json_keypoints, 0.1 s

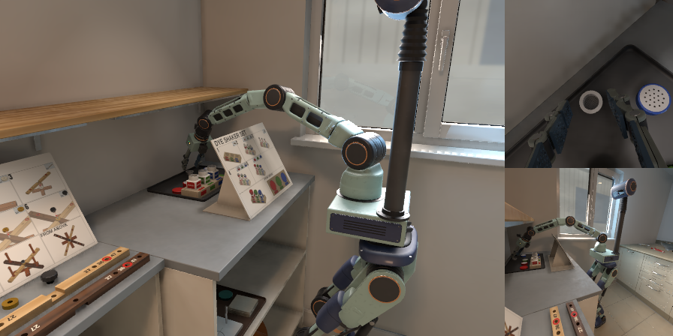R 821 -228 57, 51 -29 -81, -50 -87 0, 53. Base. Camera -112 1197 534, 38 -88 -28, -92 -40 1
{"arm": {"points": [760.9, -193.1, 154.9, 839.8, -196.2, 57.4, 803.2, -259.8, 57.4]}, "base": [0.0, 0.0, 0.000]}

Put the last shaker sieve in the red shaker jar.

{"arm": {"points": [769.9, -198.2, 138.7, 848.8, -201.2, 41.1, 812.2, -264.8, 41.1]}, "base": [-0.1, 0.1, 0.000]}
